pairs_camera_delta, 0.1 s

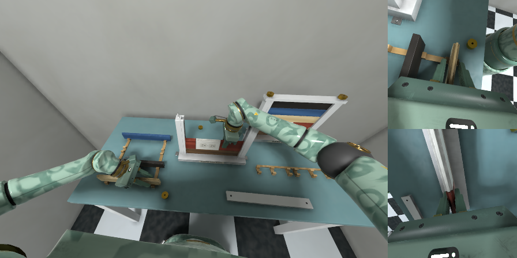R 147 72 625, -9 67 74, 7 -74 67, 13. L -205 232 582, 64 55 53, -7 73 -68, 30. Base. Camera 625, 0 -68 -74

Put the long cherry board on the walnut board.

R: position x=+0 y=+2 z=+1 rotation rx=-0.1 ry=+0.0 rz=+0.0 grip=-13 | L: position x=+0 y=+0 z=+1 | base forward=+0 left=+0 turn_left=+0.0
